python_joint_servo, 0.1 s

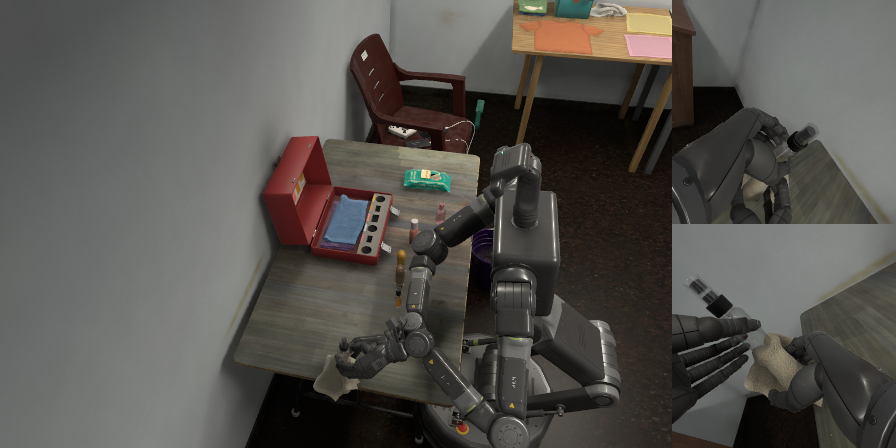R joints 61 -21 -93 68 -18 -58 162, 452 365 830, 28 90 -34, 95 -30 -1, 49, tips 15 15 124, 21 79 125, 4 79 125, -13 80 122, -27 82 111. L joints -6 59 11 137 16 -68 135, 472 372 925, 81 -39 -43, -36 -92 16, 27, tips 8 -26 123, 22 -65 125, 3 -70 126, -13 -69 122, -27 -64 109. Torso joints 214. Base. Camera 248 1167 2257, 19 -68 -71, -97 -23 -4
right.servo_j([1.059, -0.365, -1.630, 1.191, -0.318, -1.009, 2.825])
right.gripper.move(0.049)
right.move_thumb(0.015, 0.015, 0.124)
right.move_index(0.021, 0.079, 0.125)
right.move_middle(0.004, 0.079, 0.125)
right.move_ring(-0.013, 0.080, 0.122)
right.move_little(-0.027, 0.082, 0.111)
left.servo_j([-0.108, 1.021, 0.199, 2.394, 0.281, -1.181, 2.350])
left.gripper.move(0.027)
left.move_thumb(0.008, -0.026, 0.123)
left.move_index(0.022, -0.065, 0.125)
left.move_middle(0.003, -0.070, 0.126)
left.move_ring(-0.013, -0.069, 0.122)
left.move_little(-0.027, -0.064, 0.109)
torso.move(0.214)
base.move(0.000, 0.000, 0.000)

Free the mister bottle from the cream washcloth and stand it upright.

right.gripper.move(0.041)
right.move_thumb(0.015, 0.019, 0.124)
right.move_index(0.021, 0.074, 0.125)
right.move_middle(0.004, 0.074, 0.125)
right.move_ring(-0.013, 0.075, 0.122)
right.move_little(-0.028, 0.089, 0.109)
left.gripper.move(0.012)
left.move_thumb(0.015, -0.067, 0.105)
left.move_index(0.020, -0.044, 0.116)
left.move_middle(0.004, -0.055, 0.121)
left.move_ring(-0.012, -0.064, 0.121)
left.move_little(-0.027, -0.065, 0.109)
